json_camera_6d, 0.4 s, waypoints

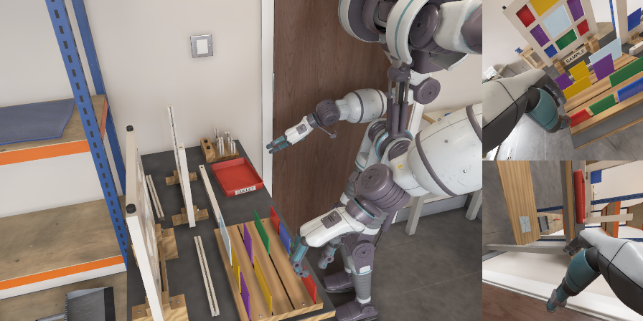R 190 -75 1615, -42 30 86, -78 37 -51, 119, tips 21 -14 152, 30 130 154, 6 130 154. L 171 248 851, -6 86 51, 96 -8 26, 32, tips 22 -32 153, 30 -84 154, 6 -84 154. Base. Camera 774, -4 -85 -53
{"right": {"position": [0.190, -0.075, 1.615], "rotation": [0.463, 0.883, -0.076, -0.780, 0.365, -0.509], "gripper": 0.119, "thumb": [0.021, -0.014, 0.152], "index": [0.030, 0.130, 0.154], "middle": [0.006, 0.130, 0.154]}, "left": {"position": [0.171, 0.248, 0.851], "rotation": [-0.263, -0.502, 0.824, 0.963, -0.083, 0.257], "gripper": 0.032, "thumb": [0.022, -0.032, 0.153], "index": [0.030, -0.084, 0.154], "middle": [0.006, -0.084, 0.154]}, "base": [0.000, 0.000, 0.000]}

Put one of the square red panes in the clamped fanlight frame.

{"right": {"position": [0.189, -0.075, 1.615], "rotation": [0.463, 0.883, -0.076, -0.780, 0.365, -0.508], "gripper": 0.119, "thumb": [0.021, -0.014, 0.152], "index": [0.030, 0.130, 0.154], "middle": [0.006, 0.130, 0.155]}, "left": {"position": [0.178, 0.294, 0.876], "rotation": [-0.271, -0.501, 0.822, 0.961, -0.095, 0.259], "gripper": 0.032, "thumb": [0.022, -0.032, 0.153], "index": [0.030, -0.083, 0.154], "middle": [0.006, -0.084, 0.154]}, "base": [0.000, 0.000, 0.000]}
